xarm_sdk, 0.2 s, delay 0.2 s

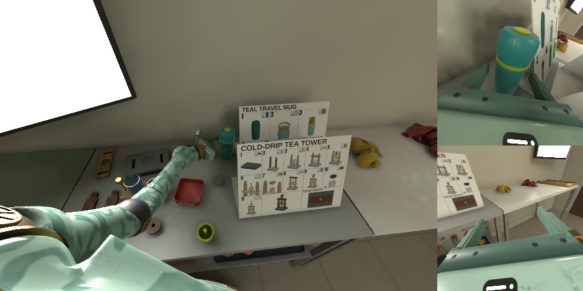R 250 -439 111, 99 -14 -7, -13 -97 21, 110. L 636 218 108, 84 -48 -24, -50 -87 0, 85. Base. Head 22 46. Camera 113 30 666, 65 26 -72, 37 -93 0
right.set_servo_cartesian([249.5, -438.8, 110.6, 108.3, -76.9, 63.9])
right.set_gripper_position(850)
left.set_servo_cartesian([636.3, 217.8, 108.1, 178.9, -76.0, -28.8])
left.set_gripper_position(657)
base.move(0.0, 0.0, 0.0)
head.move(21.7, 45.8)

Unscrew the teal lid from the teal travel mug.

right.set_servo_cartesian([249.3, -438.8, 110.7, 108.2, -76.9, 64.0])
left.set_servo_cartesian([667.9, 199.1, 88.4, 178.9, -76.0, -28.3])
